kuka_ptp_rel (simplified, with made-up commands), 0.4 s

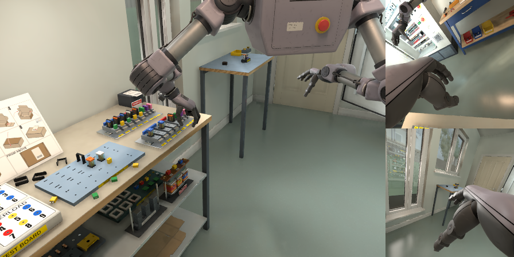R joints -46 12 139 17 -26 17, 317 -240 211, 45 38 -81, 89 -17 42, 96, tips 15 -12 123, 26 105 124, 5 106 125, -16 106 122, -40 102 103. L joints -28 51 119 82 -79 -88, 228 342 103, 0 -1 -100, 25 97 -1, 39, tips 15 -20 124, 23 -74 125, 5 -74 125, -11 -40 66, -27 -38 60. Torso joints 641. Base. Camera -954 457 655, 89 -10 -44, -13 -99 -3

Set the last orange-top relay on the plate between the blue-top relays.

R: PTP_REL {A1 0.02, A2 -0.19, A3 0.03, A4 0.15, A5 -0.09, A6 -0.27}
L: PTP_REL {A1 -0.06, A2 0.17, A3 -0.01, A4 0.11, A5 0.12, A6 -0.03}
L: GRIP(39.1)
SET_base({forward -68.2, left 94.8, turn_left -4.43})
